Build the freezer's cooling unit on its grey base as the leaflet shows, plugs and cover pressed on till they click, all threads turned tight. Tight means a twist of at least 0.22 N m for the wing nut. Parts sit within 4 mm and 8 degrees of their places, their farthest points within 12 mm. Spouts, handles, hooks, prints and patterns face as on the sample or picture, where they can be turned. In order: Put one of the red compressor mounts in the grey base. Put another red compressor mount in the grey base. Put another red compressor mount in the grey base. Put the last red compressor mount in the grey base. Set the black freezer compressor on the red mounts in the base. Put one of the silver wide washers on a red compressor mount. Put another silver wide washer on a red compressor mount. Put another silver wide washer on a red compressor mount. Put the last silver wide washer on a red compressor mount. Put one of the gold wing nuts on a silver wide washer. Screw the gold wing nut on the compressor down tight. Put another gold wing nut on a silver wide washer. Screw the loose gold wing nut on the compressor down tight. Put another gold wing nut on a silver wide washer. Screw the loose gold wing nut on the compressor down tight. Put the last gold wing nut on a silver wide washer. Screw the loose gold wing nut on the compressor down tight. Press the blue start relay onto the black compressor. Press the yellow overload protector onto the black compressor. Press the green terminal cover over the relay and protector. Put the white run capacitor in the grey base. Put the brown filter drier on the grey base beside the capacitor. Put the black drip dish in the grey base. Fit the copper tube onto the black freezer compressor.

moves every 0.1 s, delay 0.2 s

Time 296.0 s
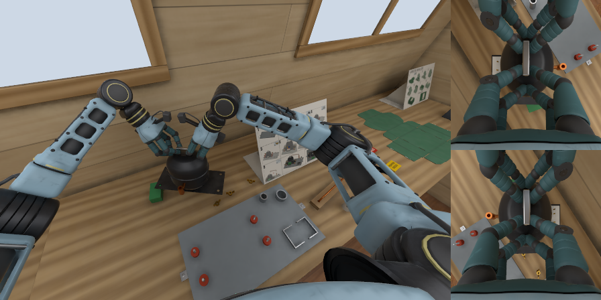C546 R472592335452587506513500599003t519492630i519511631m481505630r481496630e571564314 L455592338549587494487500401003t518510630i519491631m481497630r481506630e406567271

R487493468501521502500e483498504 L488492481500522499500e501490501
R487492468501522502500e479497504 L488492481500522499500e499487501
R486492467501522502500e475496504 L489492481500522499500e498484501
R485492468501522502500e470497503 L489492481499522499500e499482502
R485492469501521501500e467498502 L490492481499521499500e499483502
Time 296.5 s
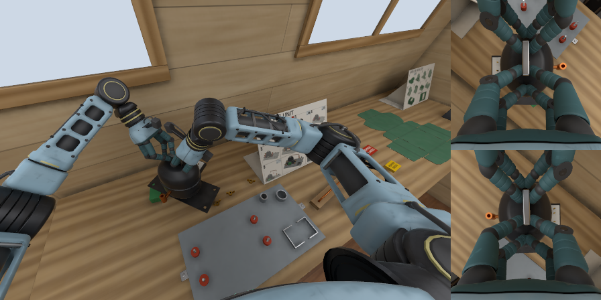C546 R465592322457587523546500589003t519492630i519510631m481505630r481496630e563563315 L450592331543587478454500411003t518509630i519490631m481497630r481506630e405564271

R486492471501519501500e467498501 L491492482499519499500e499484501
R490493476501515501500e473498500 L493492485499515499500e500487501
R494493482501511502500e482498499 L496492489499511499500e501489501
R498493489e491498499 L498493493e503492504
Re497499500 Le503494503
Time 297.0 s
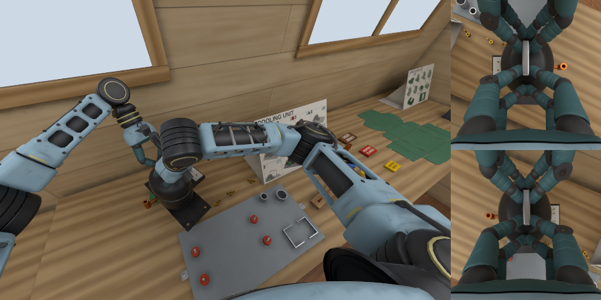C546 R460592313464587532567500574003t519492630i519510631m481505630r481496630e551563316 L447592325537587467433500426003t518509630i519490631m481497630r481506630e403559271

R503493496502501501500
hold
R503492496
R503492496
hold
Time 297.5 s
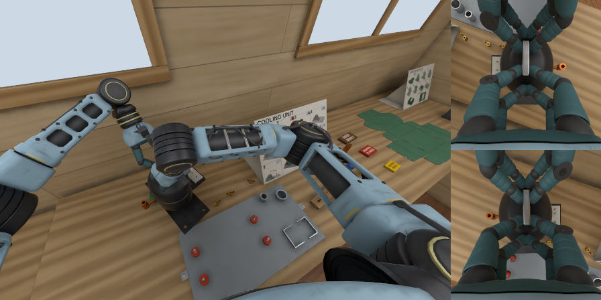C546 R459592312465587533569500572003t519492630i519510631m481505630r481496630e549563316 L447592325536587466431500427003t518509630i519490631m481497630r481506630e403559270

L500492497 B498500498
B497500497
B495500496
B495499495
B493499494
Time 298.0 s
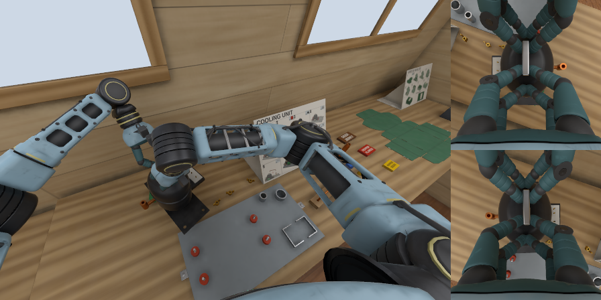C546 R459592312465587533569500572003t519492630i519510631m481505630r481496630e549563316 L447592325536587466431500427003t518509630i519490631m481497630r481506630e403559270

B492499493
B491499492
B491499490
B489499490
B488499489
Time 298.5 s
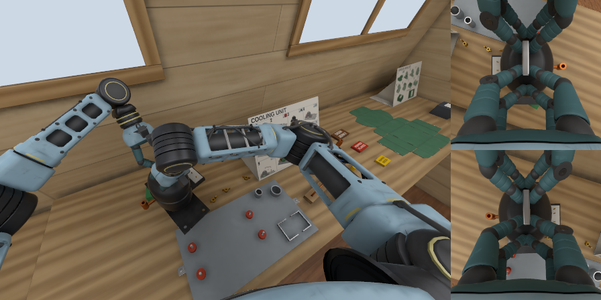C546 R459592312465587534569500572003t519492630i519510631m481505630r481496630e549563316 L447592325536587466431500427003t518509630i519490631m481497630r481506630e403559271

B487499488
B487499487
B486499486
B485498486
B484498485
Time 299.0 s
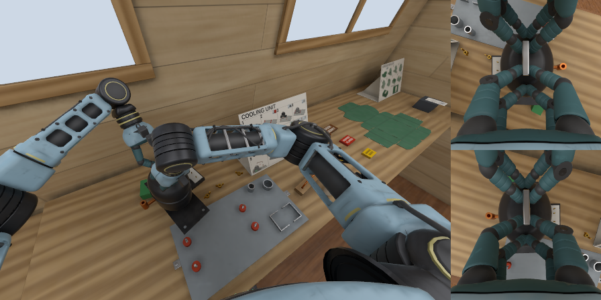C546 R459592312465587534569500572003t519492630i519510631m481505630r481496630e549563316 L447592325536587466431500427003t518509630i519490631m481497630r481506630e403559270

B484498485
B483499484
B483499484
B482499484
B482498484
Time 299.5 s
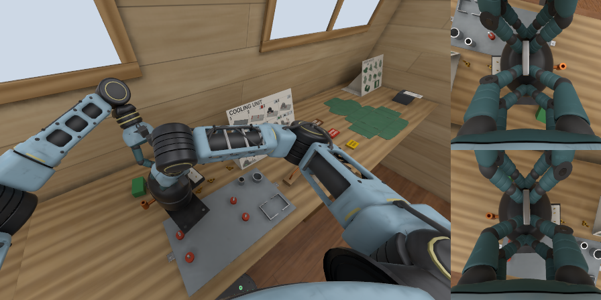C546 R459592312465587533569500572003t519492630i519510631m481505630r481496630e548563317 L447592325536587466431500427003t518509630i519490631m481497630r481506630e402559271

B482498483
B483498483
B483498483
B483498484
B482499484
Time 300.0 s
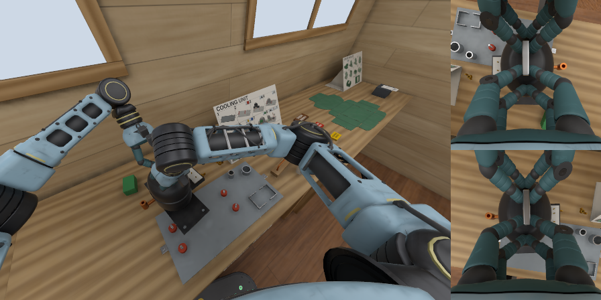C546 R459592312465587534569500572003t519492630i519510631m481505630r481496630e548563317 L446592325536587466431500427003t518509630i519490631m481497630r481506630e402559271

B483499484
B483499484
B484498485
B484498485
B485498486
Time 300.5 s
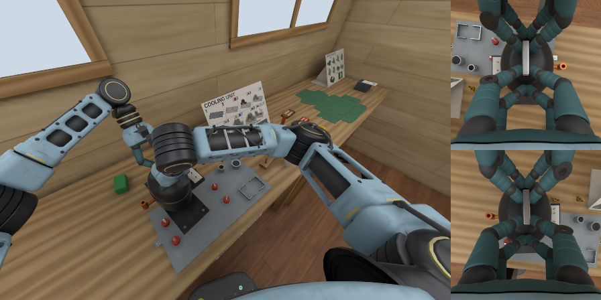C546 R459592312465587534569500572003t519492630i519510631m481505630r481496630e549563316 L447592325536587466431500427003t518509630i519490631m481497630r481506630e403559271

B486499486
B487499487
B487499488
B488499489
B489499490
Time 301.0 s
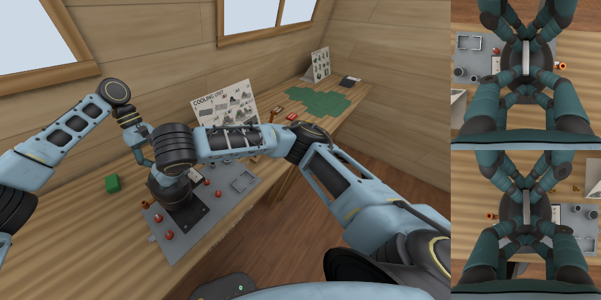C546 R459592312465587533569500572003t519492630i519510631m481505630r481496630e548563317 L447592325536587466431500427003t518509630i519490631m481497630r481506630e402559271

B490499491
B491499492
B493499493
B494499494
B495500495
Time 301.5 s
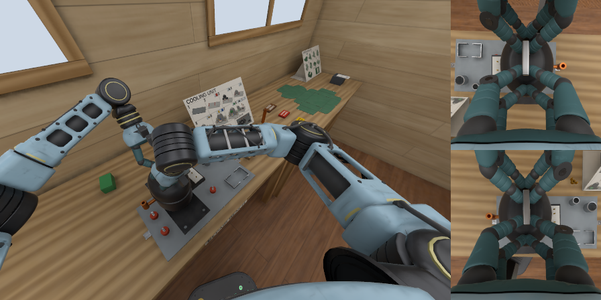C546 R459592312465587534569500572003t519492630i519510631m481505630r481496630e549563316 L446592325536587466431500427003t518509630i519490631m481497630r481506630e403559271

B496500496
B497500497
hold
hold
hold
